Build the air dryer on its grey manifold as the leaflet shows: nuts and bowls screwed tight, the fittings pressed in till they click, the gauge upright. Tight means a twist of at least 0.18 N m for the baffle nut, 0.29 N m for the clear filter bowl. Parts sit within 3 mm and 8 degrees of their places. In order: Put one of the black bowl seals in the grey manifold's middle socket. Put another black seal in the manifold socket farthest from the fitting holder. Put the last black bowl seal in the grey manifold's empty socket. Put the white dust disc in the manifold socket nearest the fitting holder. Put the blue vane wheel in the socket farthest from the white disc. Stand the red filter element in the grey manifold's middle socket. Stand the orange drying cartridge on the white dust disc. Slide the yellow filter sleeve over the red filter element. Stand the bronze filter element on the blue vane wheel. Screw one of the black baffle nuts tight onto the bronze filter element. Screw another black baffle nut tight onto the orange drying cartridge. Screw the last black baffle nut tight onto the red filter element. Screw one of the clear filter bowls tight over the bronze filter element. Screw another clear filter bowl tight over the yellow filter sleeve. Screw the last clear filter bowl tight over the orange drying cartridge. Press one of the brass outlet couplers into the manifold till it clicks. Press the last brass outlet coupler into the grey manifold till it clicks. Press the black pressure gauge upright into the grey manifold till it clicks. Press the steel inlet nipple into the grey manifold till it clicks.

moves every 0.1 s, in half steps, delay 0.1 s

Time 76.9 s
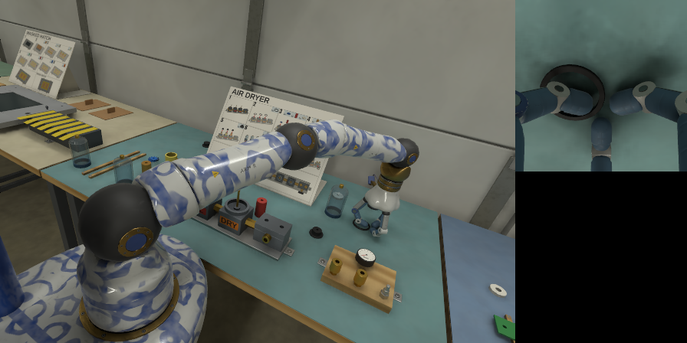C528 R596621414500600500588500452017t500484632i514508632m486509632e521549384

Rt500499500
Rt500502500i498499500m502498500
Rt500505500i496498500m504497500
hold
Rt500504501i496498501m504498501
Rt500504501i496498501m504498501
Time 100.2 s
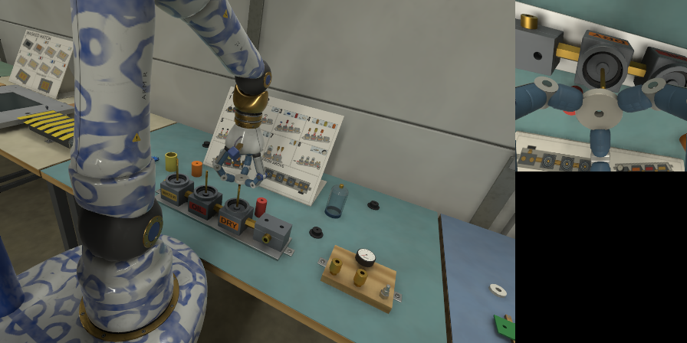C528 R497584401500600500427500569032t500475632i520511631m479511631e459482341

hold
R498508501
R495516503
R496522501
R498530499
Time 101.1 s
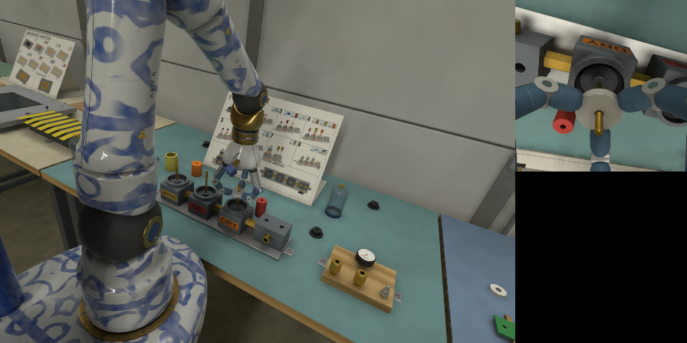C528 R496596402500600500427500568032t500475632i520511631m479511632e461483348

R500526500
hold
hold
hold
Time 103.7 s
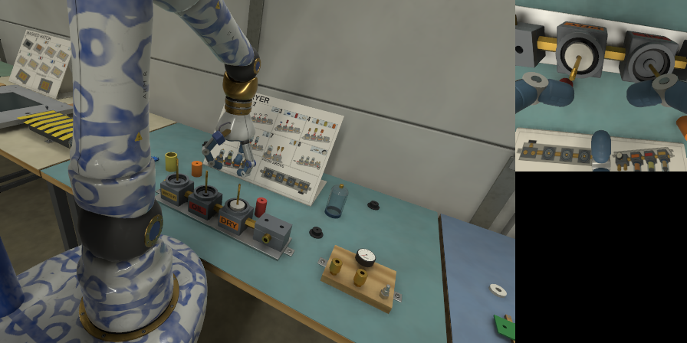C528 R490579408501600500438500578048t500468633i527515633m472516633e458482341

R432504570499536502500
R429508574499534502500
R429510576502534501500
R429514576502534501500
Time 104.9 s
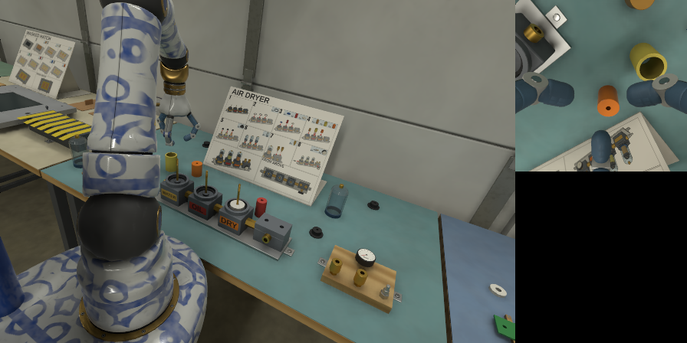C528 R443588456501600499512501599048t500468633i527515633m472516633e447496381

R432532572502532501500
R434536571502534501500
R440540564502530501500
R448544558502526501500
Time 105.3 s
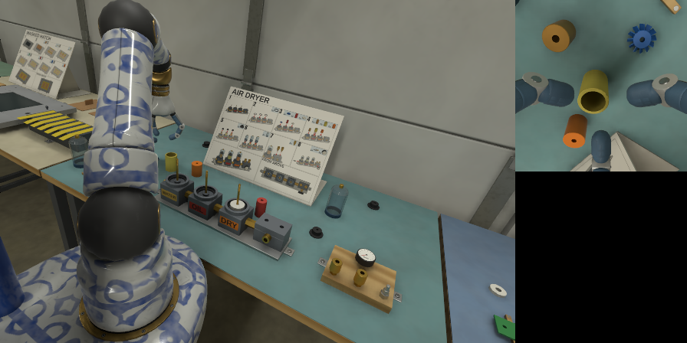C528 R427595472501600499536501593048t500468633i527515633m472516633e439509395

R466544540504516501500
R483538522
R493522510
hold
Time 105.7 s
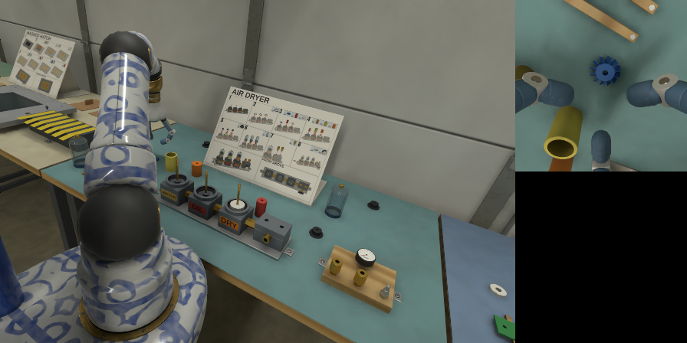C528 R419604481500600500548500588048t500468633i527515633m472516633e434521403

hold
hold
hold
R502522501
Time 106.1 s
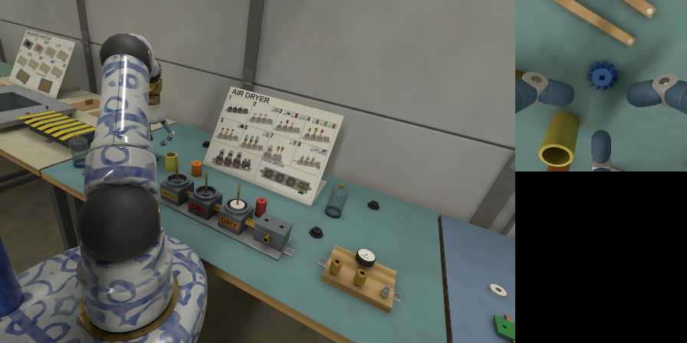C528 R418605481500600500548500588048t500468633i527515633m472516633e434522404

R502544501
R501554502
R500554500
R500548500
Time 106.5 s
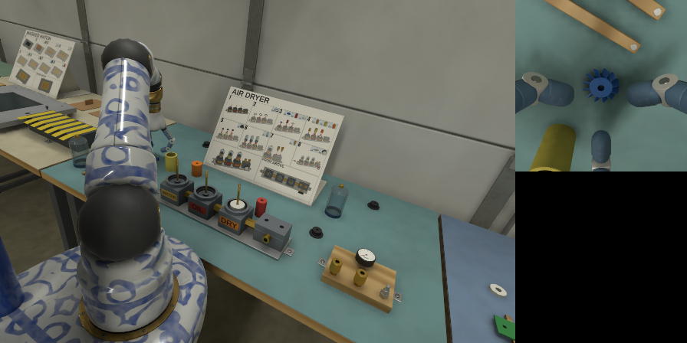C528 R419613482500600500548500588048t500468633i527515633m472516633e433525405

R500538500
R500522500
hold
Rt500500501i501501501m500500501
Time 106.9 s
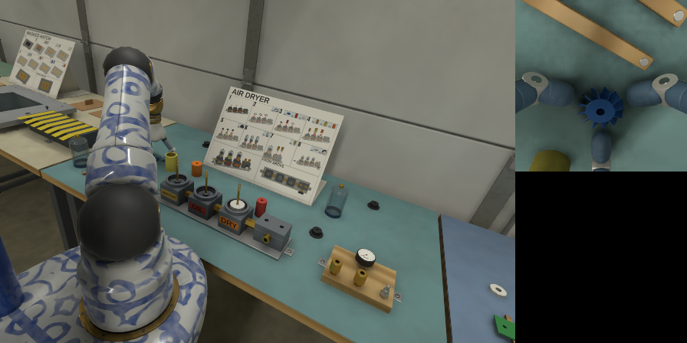C528 R419621482500600500548500588048t500468632i527515632m472516632e433528407

hold
Rt500502501i498499501m503498501
Rt500505500i496498500m504497500
Rt500504500
Ri495498500m504497500
Rt500505500i496498500m504498500
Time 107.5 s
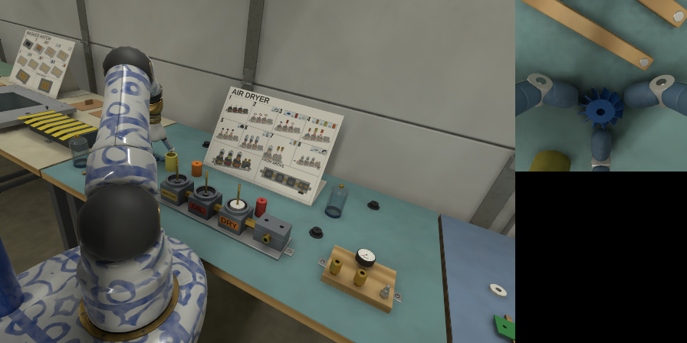C528 R419621482500600501548500588041t500472633i525514632m475514632e433528407

Rt500506500i496498500m504498500
Rt500505500i496497500m504498500
Rt500499500i500499500m501500500
Rt500500499i497498498m503498498
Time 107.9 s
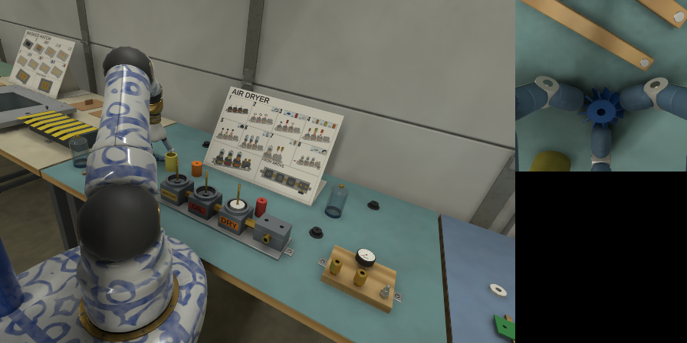C528 R418621481500600500548500588033t500476633i521513633m479512632e433528407

Rt500503497i494496496m506496496
Rt500505498i492496496m508496496
Rm507496497
Rt500505498m507496497
Ri493496497
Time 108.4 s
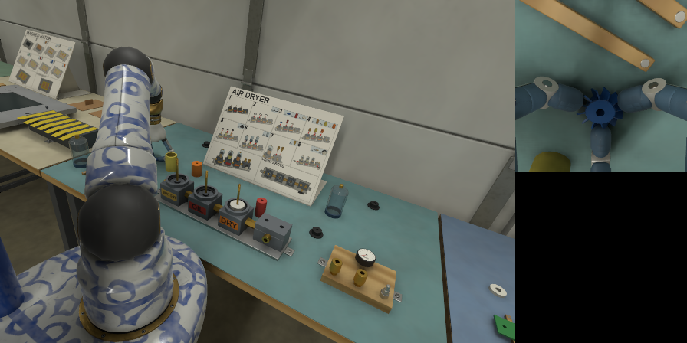C528 R418622481500600500548500588032t500475631i520512631m480511631e433528407

hold
R500498500
R500482500
R502460499
R507438491
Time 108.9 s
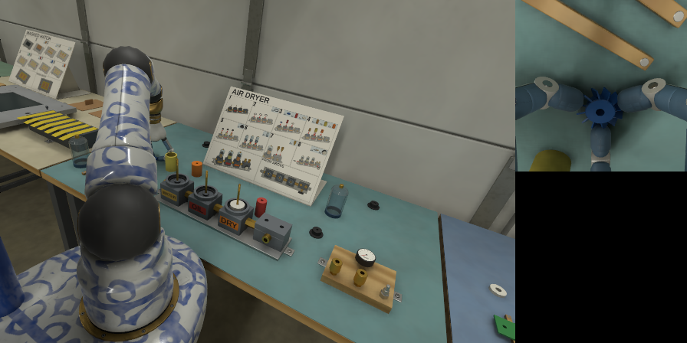C528 R418620482500600500548500588031t500475632i520512632m480511631e433527407

R511422484
R522414467
R533418449
R542430433
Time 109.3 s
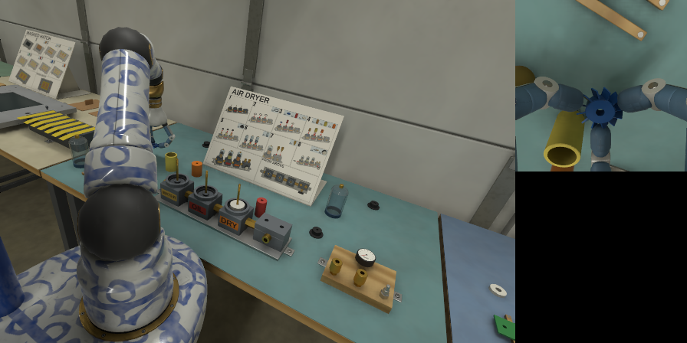C528 R421604478500600501548499588031t500475632i520512632m480511631e435517400

R548442424
R552452417
R552458413
R552464411
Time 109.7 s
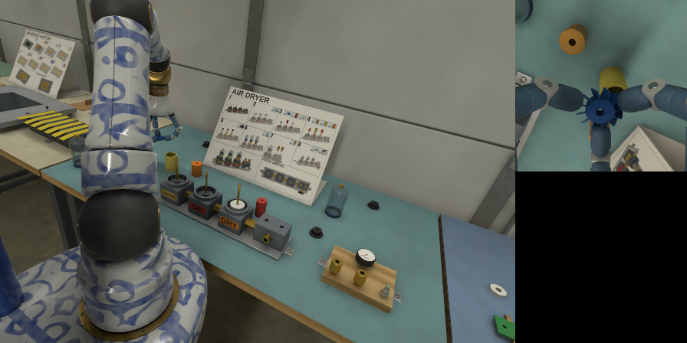C528 R432591462500600502548499588031t500475632i520512632m480511631e441499385

R553466409
R555470409
R554474411
R548484418
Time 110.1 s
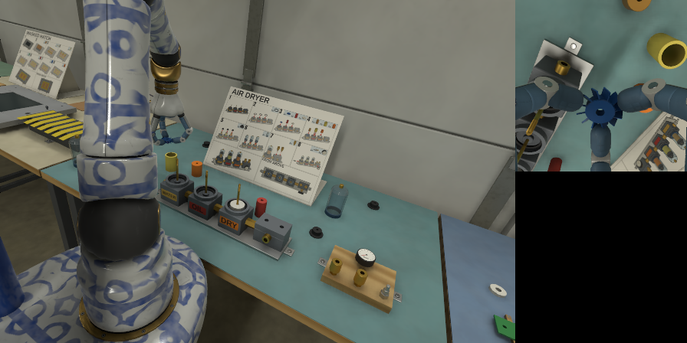C528 R443583442500600502548499588031t500475632i520512632m480511631e448488366

R541494428
R528510452
R516522473i493495496
R507518490
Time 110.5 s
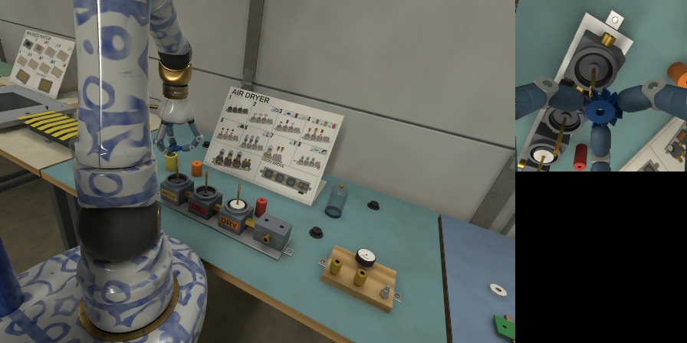C528 R452582427500600501548499588031t500475632i520512632m480511631e453484353

hold
hold
hold
R502508501
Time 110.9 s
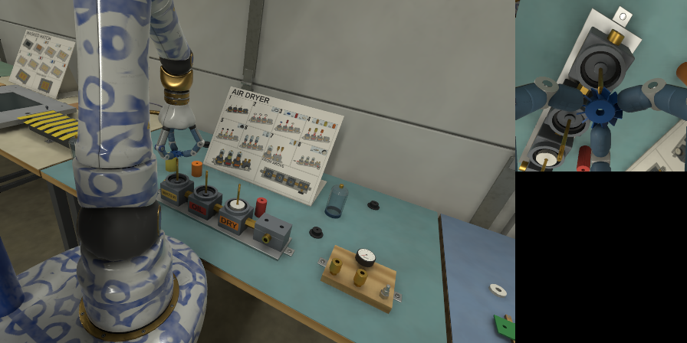C528 R453584426500600500548500588031t500475632i520512632m480511631e453484353

R502518501
R502524501
R502530501
R500546500
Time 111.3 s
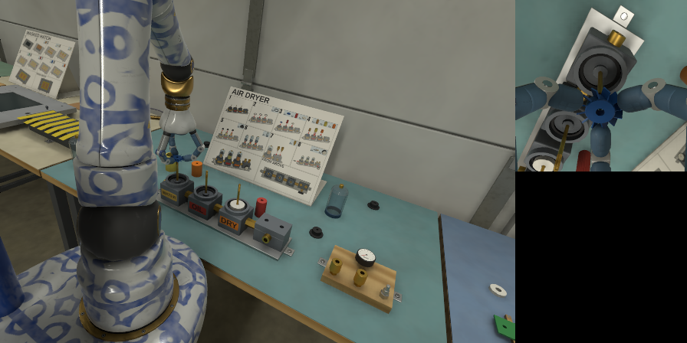C528 R453589426500600500548500588031t500475632i520512632m480511631e452484355

R500558500
R500556500500500500500
R501546498
R500526500
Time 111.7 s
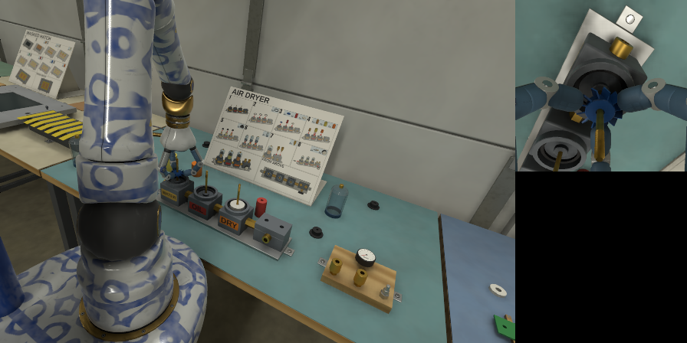C528 R453601426500600500548500588031t500475632i520512632m480511631e451486362

hold
hold
hold
Rt500504498i495496497m505497498
Rt500501499i498499499m502499499
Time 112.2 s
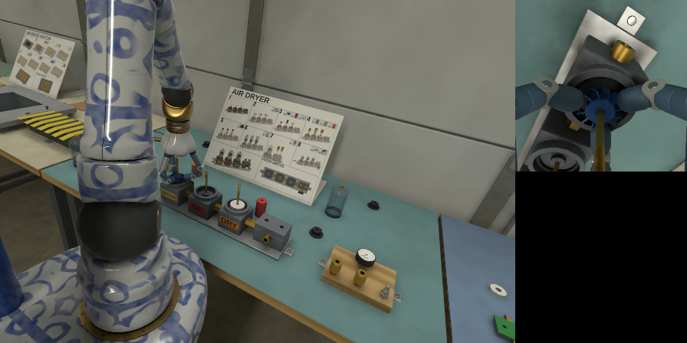C528 R453603426500600500548500588031t500475632i520512632m480511631e451487364

Rt500499500i501500500m499500500
Rt500499500i501501500m499501500
Rt500498500i502501500m498501500
Rt500497500i502501500
Rt500494501i505503500m495503500
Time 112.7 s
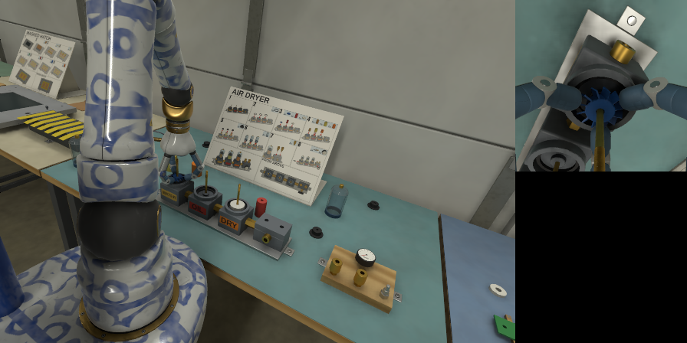C528 R453603426500600500548500588035t500474632i522512632m478512632e451487364

Ri505503501m495503501
Rm495503501
hold
hold
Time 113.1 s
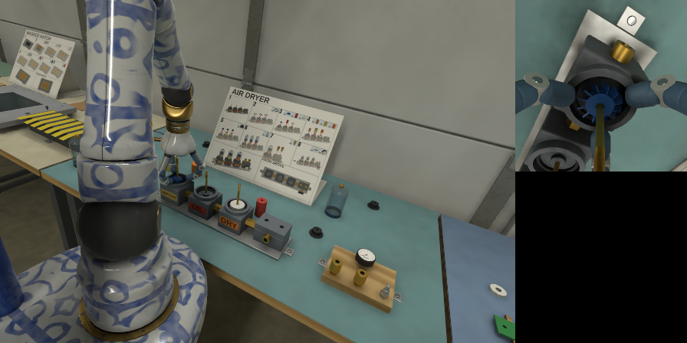C528 R453603426500600500548500588046t500468633i527515633m473515632e451487364

Ri501501500
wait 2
R500482500
R500464500
R501450498
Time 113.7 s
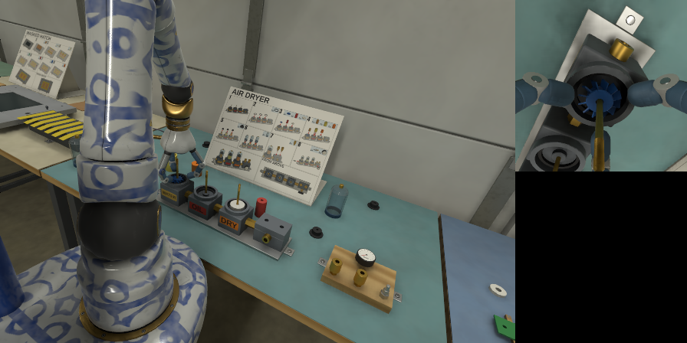C528 R453600426500600500548500588048t500468633i528516633m472516633e451486363

R500444500
R500448500
R500458500
R500476500
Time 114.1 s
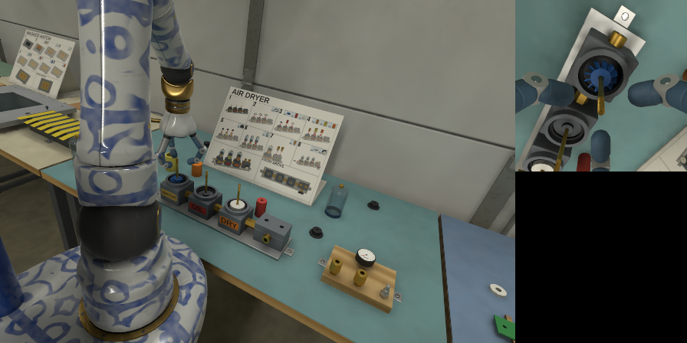C528 R453589426500600500548500588048t500468633i528516633m472516633e452484356

hold
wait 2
Rt500498502i502501502m498502502
Rt500488510i511506510m489507510
Rt500475514i527515515m473516515
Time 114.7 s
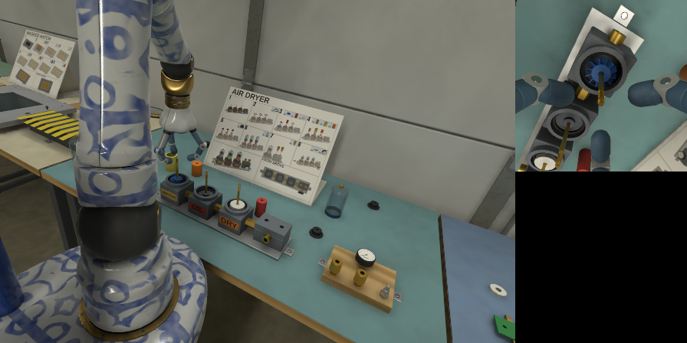C528 R453587425500600500548500588049t500467633i528516633m472516633e453484355

Rt500458511i535520512m465520512
Ri531518505m469518505
Rt500476500i520512499m480511499
Rt500489498
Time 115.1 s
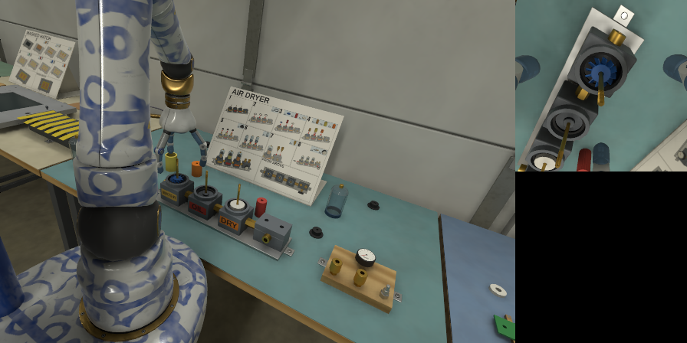C528 R453587426500600500548500588127t500429648i562536648m438536648e453484355

Rt500495499i503502499
hold
Rt500499500
R502488501500502500500t500511500i495497500m505497500
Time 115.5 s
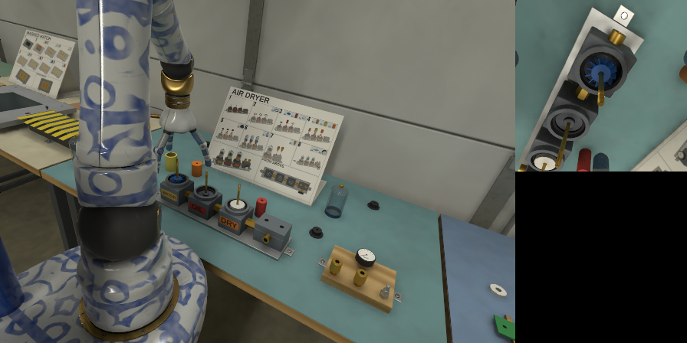C528 R453587426500600500548500588142t500418646i571541647m429541647e453484355

R508466500500504500500t500513500i490494500m510495500
R517454499500510500500t500512500i490494500m510494500
R528458497500518500500t500507500i491495500m510495500
R540468497500526500500t500506500i491495500m510495500
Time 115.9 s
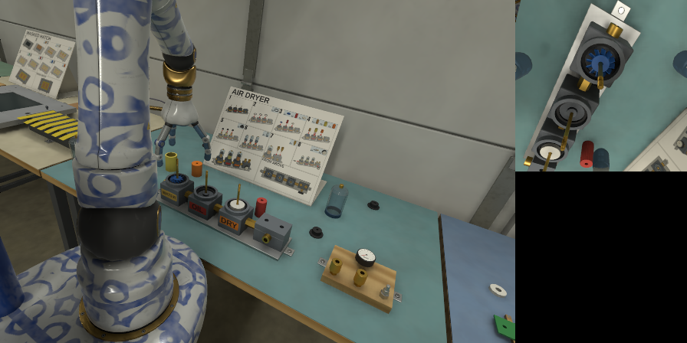C528 R455581425500600500551500586126t500430647i562536647m438536647e453483352

R553478496500532500500t500505500i490495500m510495500
R562486495498534499500t500505500i491495500m509494500
R571492493498536499500t500506500i491494500m509494500
R576498490500536500500t500507500i490494500m510494500
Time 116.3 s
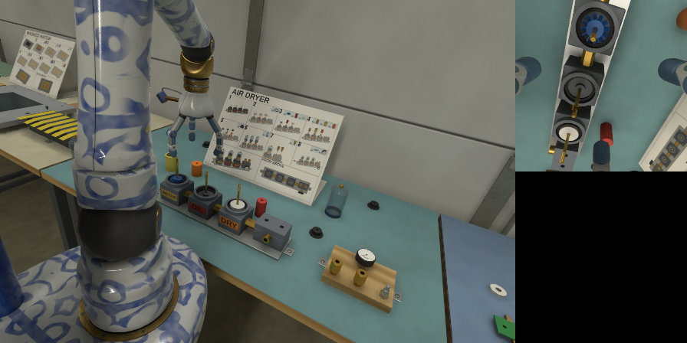C528 R466575425500600500570500572105t500437647i551530647m449530647e455483350

R578502489500536500500t500508500i490494500m510494500
R580508487500536500500t500508500i490494500m510494500
R583514486501536498500t500508500i490494500m510494500
R581520485499534498500t500508500i489494500m511494500
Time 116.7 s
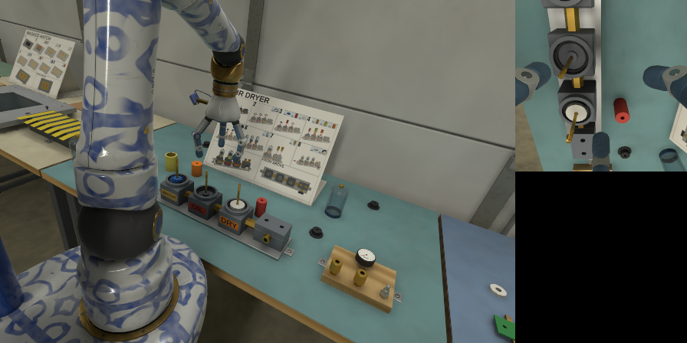C528 R484576422499600500587501550082t500446647i541523647m460523647e458483351

R579526487499534498500t500509500i489494500m511494500e508510531
R574534488501536498500t500512500i495497500m505497500e509512536
R570540487501536498500t500512500i495497500m505497500
R563546489501532498500t500512500
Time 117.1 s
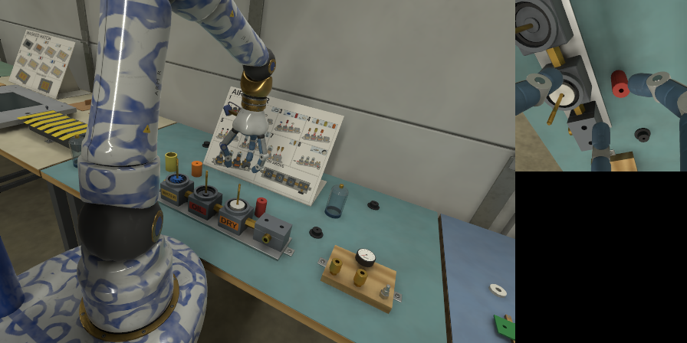C528 R501582420499600500597501524057t500457647i529517647m471517647e460485358

R550550491500526500500t500504499i492496498m508496498
R538552492500520500500t500512496i482489493m518490493
R522546496t500502499i498499499m502499499
R509532498t500502501i505503502m495503502
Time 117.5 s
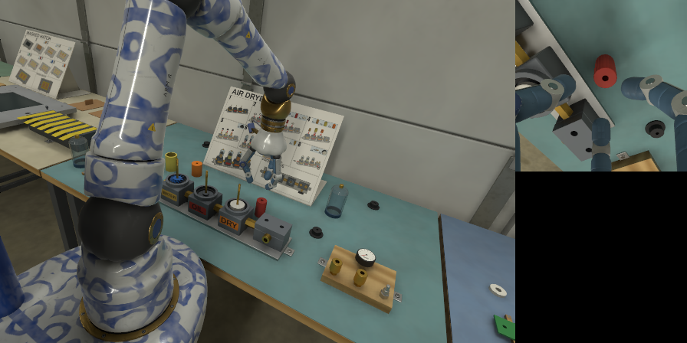C528 R513593417499600499600501503038t500468646i522513645m479512645e464489368

R502514499501500498500i510506503
Rm494503502
hold
hold
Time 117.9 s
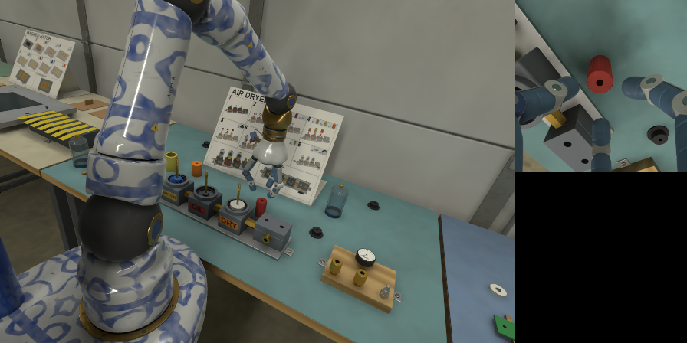C528 R514597417500600500600500502044t500470647i526515646m475515647e465490370

R498526499
R498552499
R499558502
R500548500
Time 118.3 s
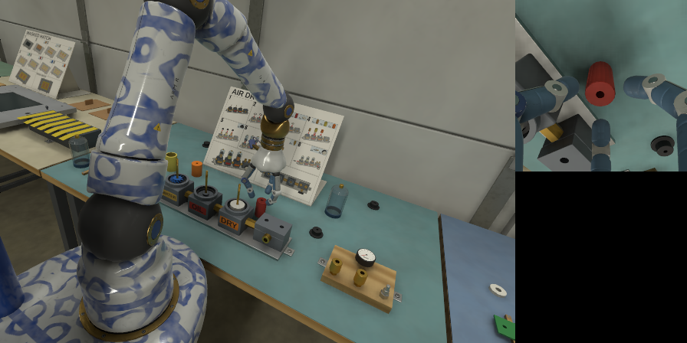C528 R514605417500600499600500502044t500470647i526515646m474515647e466492373

R501528498
hold
hold
hold
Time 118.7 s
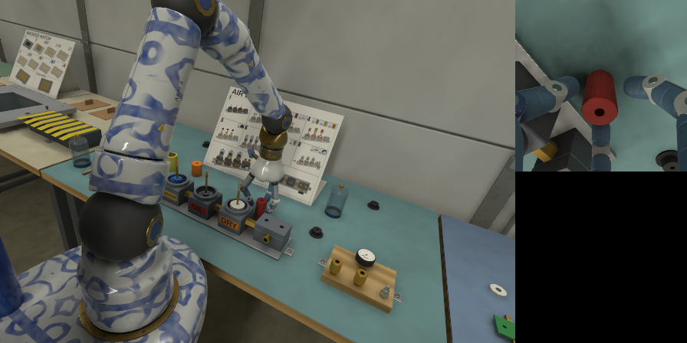C528 R514610417500600500600500503044t500470647i526515646m474515647e468494376

Rt500503500i498499501m503498500
Rt500505500i496498501m505497500
Rt500505500i496498500
Rt500505500i495497500m505497500
Rt500505500i495497500m505497500
